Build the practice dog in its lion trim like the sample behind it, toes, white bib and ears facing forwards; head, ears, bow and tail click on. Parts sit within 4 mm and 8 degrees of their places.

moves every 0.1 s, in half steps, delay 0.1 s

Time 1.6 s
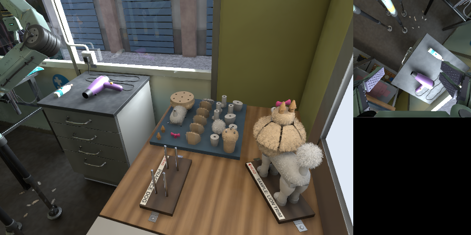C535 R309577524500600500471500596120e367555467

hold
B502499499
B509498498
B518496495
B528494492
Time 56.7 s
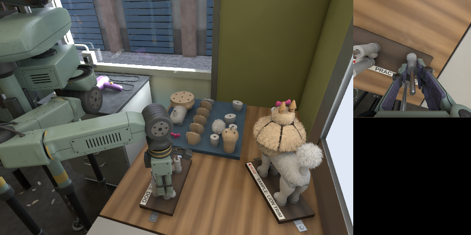C535 R479643364499600500507500400021e392582345

R500500500500484500500
R500500500500482500500
R500500500500482500500
R500500500500482500500
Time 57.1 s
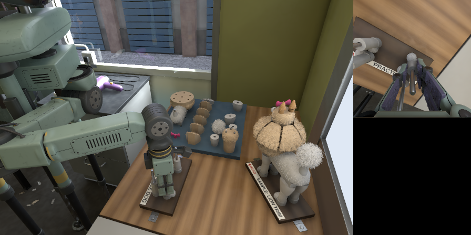C535 R479643364499600500521500402021e392583345

R500500500500482500500
R500500500500484500500
R500500500500484500500
R500500500500482500500
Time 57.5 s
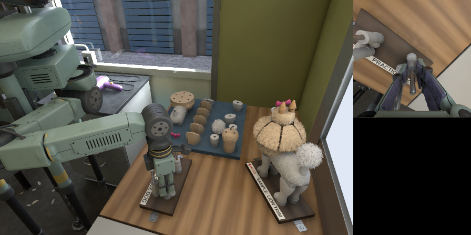C535 R479643364500600500533500406021e392584345

R500500500500484500500
R500500500500488500500
R500500500500492500500
R500500500500496500510
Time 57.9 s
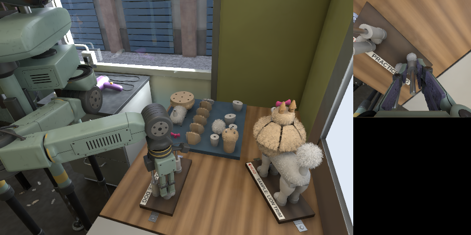C535 R479643364500600500543500410021e392584345

hold
hold
hold
R500500500500502500500
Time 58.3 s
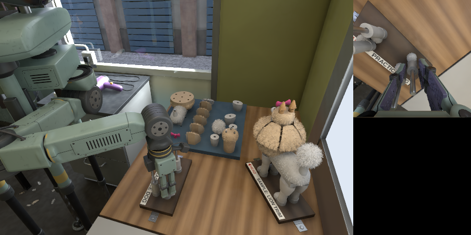C535 R479643364500600500544500410031e392585345

R500500500500506500500
R500500500500512500500
R500500500500516500500
R500500500500518500500
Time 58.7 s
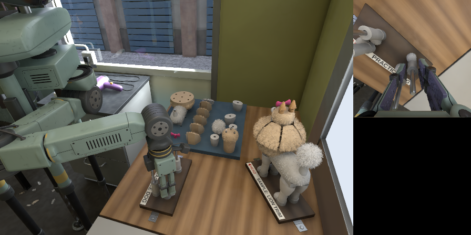C535 R479643364500600500538500408031e392584345

R500500500500518500500
R500500500500516500500
R500500500500516500500
R500500500500518500500
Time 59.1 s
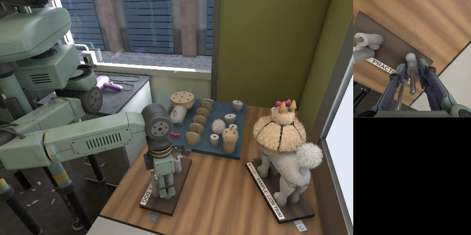C535 R479643364499600500526500403031e392583345

R500500500500518500500
R500500500500518500500
R500500500500518500500
R500500500500516500500
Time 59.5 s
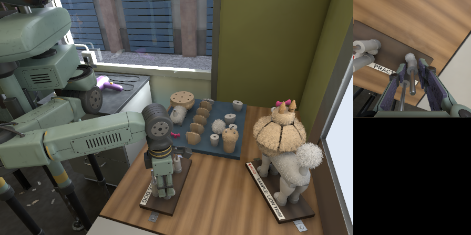C535 R479643364499600500512500401031e392582345

R500500500500518500500
R500498500500518500500
R500498500500516500500
R500500500500518498500
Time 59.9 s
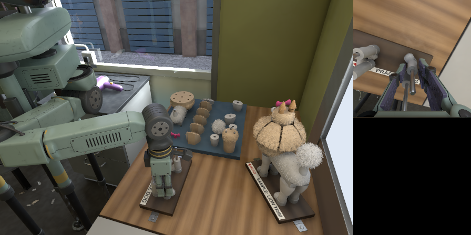C535 R479642364499600500499500400031e392581345

R500502500500518498500e498504500
R500500500500518500500
R500500500500516500500
R500500500500516500500
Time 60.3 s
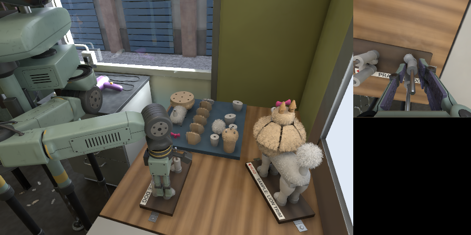C535 R479642364500600500485500401031e391581345

R500500500500518500500
R500500500500518500500
R500500500500514500500
R500500500500512500500
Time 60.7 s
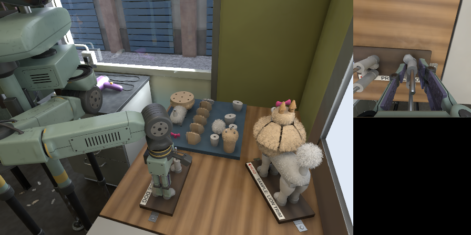C535 R479642364500600500473500404031e391580345

R500500500500508500500
hold
hold
R500500500500500500487
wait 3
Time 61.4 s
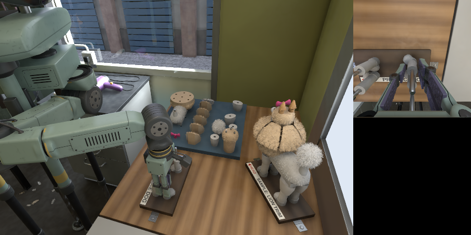C535 R480642364500600500468500405031e391580346

hold
hold
hold
hold
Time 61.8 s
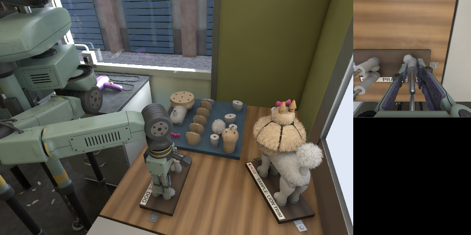C535 R480642364500600500468500405021e391580346

R500500500500496500500
R500500500500492500500
R500500500500488500500
R500500500500484500500
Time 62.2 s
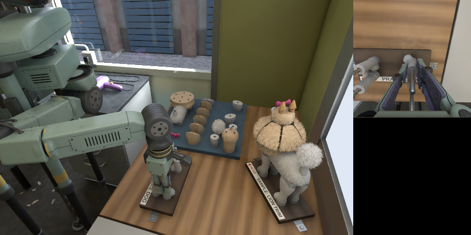C535 R480642364500600500471500404021e391580345

R500500500500482500500
R500500500500482500500
R500500500500482500500
R500500500500482500500
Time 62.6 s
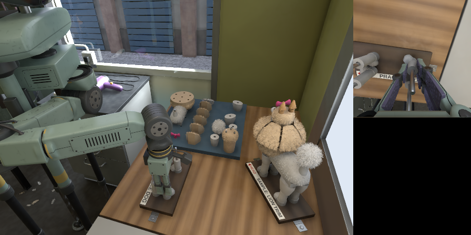C535 R479642364500600500483500401021e391581345

R502502500500484500500
R502502500500484500500
R500502500500482500500
R500502500500482500500
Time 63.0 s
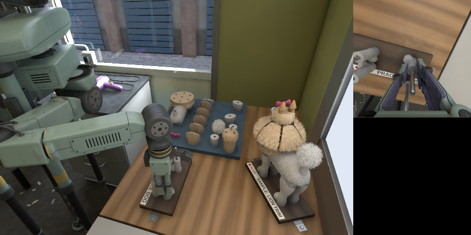C535 R480642364500600500496500400021e391582345

R500502500500484500500
R500502500500482500500
R500502500500482500500
R500502500500484500500
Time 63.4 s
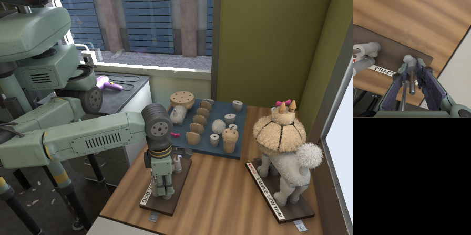C535 R480642364500600500510500400021e391583345

R500502500500484500500
R500502500500482500500
R500502500500482500500
R502502500500484500500
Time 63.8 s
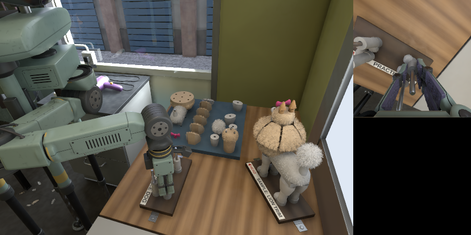C535 R480642364500600500523500403021e391583345

R502502500500484500500
R500502500500486500500
R500502500500490500500
hold
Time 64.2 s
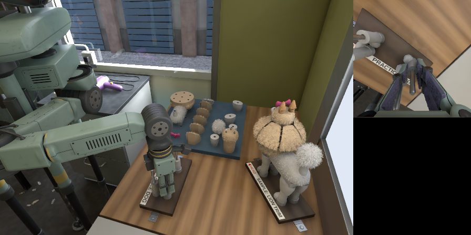C535 R480642364500600500534500406021e391584345

R502502500500498500510
hold
hold
hold
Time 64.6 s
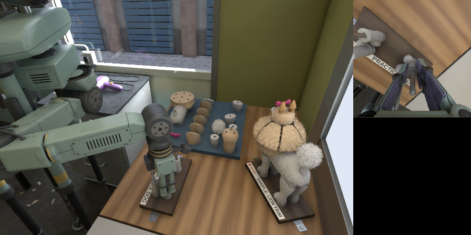C535 R480643365500600500536500407025e392584345

hold
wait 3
R498482500
R500460500
R500436500
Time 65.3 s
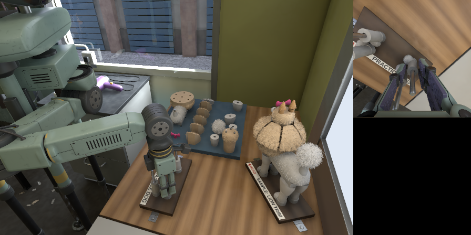C535 R480641364500600500536500407031e392584345

R500424502
R503422512
R509432527
R518460552
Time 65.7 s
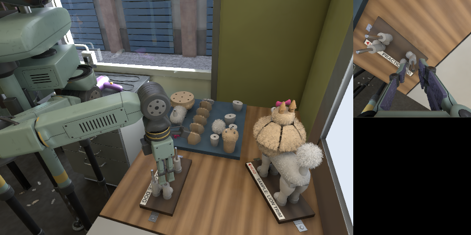C535 R480626366500600500536500407031e392576346

R525486577
R528500590
R528504588
R519524565
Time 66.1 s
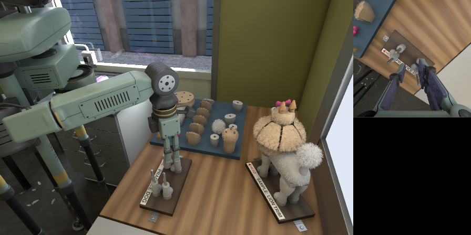C535 R485621381500600500536500407031e402570348

R512546540
R506560517
R503564506
R500558500
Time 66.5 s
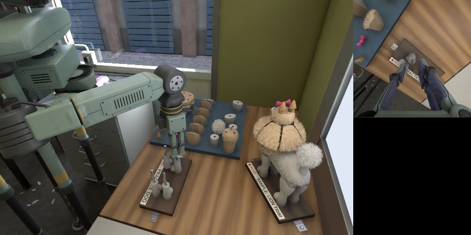C535 R488629390500600500536500407031e409571347

R498548498
R500540500
R500534500
R500520500
